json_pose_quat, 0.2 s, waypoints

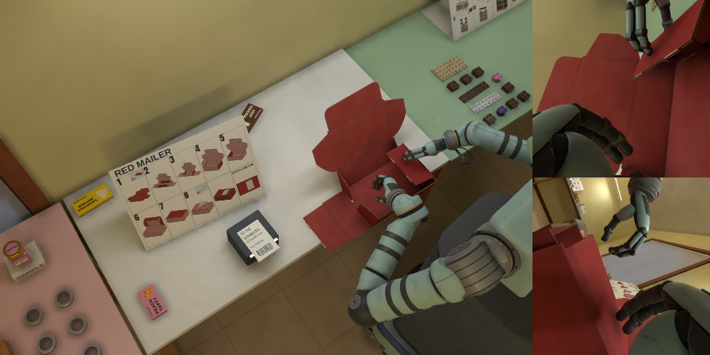R 419 -91 866, 53 43 -73, 11 82 56, 46, tips 13 12 104, 17 73 105, 3 67 105. L 388 107 908, 39 16 -91, -73 66 -20, 19, tips 13 -25 103, 18 -55 104, 4 -58 104. Base. Camera 6 855 2404, 38 -31 -87, -66 -76 -1
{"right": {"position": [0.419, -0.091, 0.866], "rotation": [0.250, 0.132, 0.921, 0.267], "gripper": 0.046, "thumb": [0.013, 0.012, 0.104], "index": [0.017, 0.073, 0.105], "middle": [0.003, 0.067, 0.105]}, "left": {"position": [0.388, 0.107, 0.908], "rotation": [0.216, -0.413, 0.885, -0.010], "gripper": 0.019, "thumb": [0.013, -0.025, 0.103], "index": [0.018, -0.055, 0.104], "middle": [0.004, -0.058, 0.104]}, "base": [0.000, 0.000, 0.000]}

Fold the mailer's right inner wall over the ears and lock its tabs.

{"right": {"position": [0.420, -0.091, 0.865], "rotation": [0.250, 0.132, 0.921, 0.266], "gripper": 0.044, "thumb": [0.014, 0.012, 0.104], "index": [0.018, 0.069, 0.105]}, "left": {"position": [0.399, 0.111, 0.912], "rotation": [0.268, -0.354, 0.896, -0.013], "gripper": 0.015, "middle": [0.004, -0.058, 0.105]}}
